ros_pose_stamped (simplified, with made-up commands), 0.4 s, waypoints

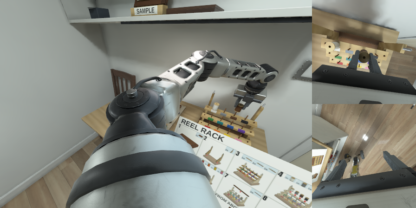R 386 -314 264, 0 0 -100, 0 -100 0, 110. L 594 453 205, 18 18 -97, 71 -71 0, 28. Base. Head 80 37. Camera 55 86 561, 14 79 -60, 98 -17 0
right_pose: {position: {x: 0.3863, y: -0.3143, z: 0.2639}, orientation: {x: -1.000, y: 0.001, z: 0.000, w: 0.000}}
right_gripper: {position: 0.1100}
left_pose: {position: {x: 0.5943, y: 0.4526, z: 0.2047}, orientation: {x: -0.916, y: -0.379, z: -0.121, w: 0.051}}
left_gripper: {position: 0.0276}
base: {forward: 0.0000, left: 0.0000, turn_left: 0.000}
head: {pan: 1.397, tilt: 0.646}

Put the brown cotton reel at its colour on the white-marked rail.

right_pose: {position: {x: 0.3863, y: -0.3142, z: 0.2639}, orientation: {x: -1.000, y: 0.001, z: 0.000, w: 0.000}}
left_pose: {position: {x: 0.5946, y: 0.4528, z: 0.1886}, orientation: {x: -0.916, y: -0.379, z: -0.122, w: 0.051}}
left_gripper: {position: 0.0000}
head: {pan: 1.395, tilt: 0.646}
